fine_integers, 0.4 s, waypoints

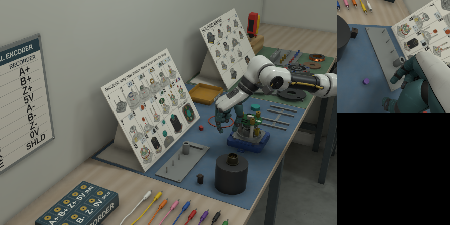R 626 -305 104, -1 0 -100, 98 -17 -1, 16, tips 15 25 125, 15 68 125, 6 44 74, -10 40 66, -22 39 60. Base. Camera 1256 756 797, -33 -82 -46, -93 37 0
62559,-30487,10381,-24037,-20145,115,1585,1519,2500,12457,1519,6811,12524,645,4358,7399,-965,4039,6597,-2163,3914,5957,0,0,0

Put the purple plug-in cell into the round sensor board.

65726,-27956,5397,-24066,-20157,93,1590,1534,2491,12460,1498,6844,12527,560,4350,7406,-968,4043,6673,-2150,3923,5959,9,-4,-1
